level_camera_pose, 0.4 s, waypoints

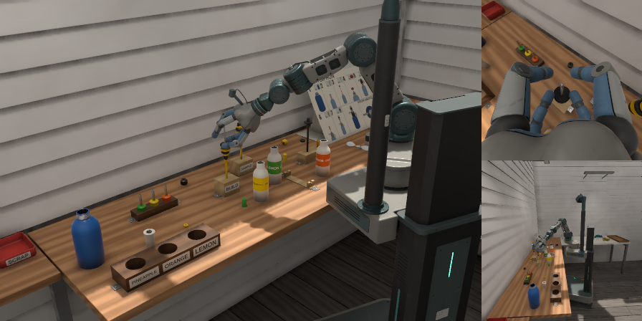R -83 642 1630, -76 64 11, 55 54 63, 51, tips 0 -34 158, 35 0 157, 0 35 158, -34 0 157. Base. Camera 859, -1 41 91, 100 3 0
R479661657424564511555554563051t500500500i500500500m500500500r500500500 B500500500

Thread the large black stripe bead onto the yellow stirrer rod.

R479661657424564511555554563036m500494499r505500499
